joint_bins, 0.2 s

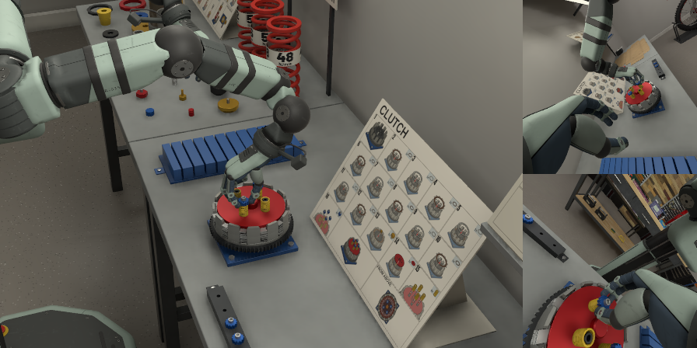R joints 106 7 17 57 72 -79 126, 472 -262 117, 0 -1 -100, -99 16 0, 15, tips 12 25 104, 20 53 105, 5 53 105, -9 36 47. L joints 139 28 30 117 -6 -11 -54, 458 30 253, -5 -26 -97, -51 84 -20, 29, tips 13 -18 105, 20 -60 105, 5 -60 106, -8 -34 55. Torso joints 699. Base. Camera 95 -1469 1054, 27 78 -57, 94 -33 -1

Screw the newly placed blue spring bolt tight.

130 134 133 131 121 129 146 43 127 118 130 129 133 129 128 131 128 128 127 128 128 128 128 128 128 128 128 92 128 128 128 128 128 128 128 128 128 128 128 128 128 128 128 128
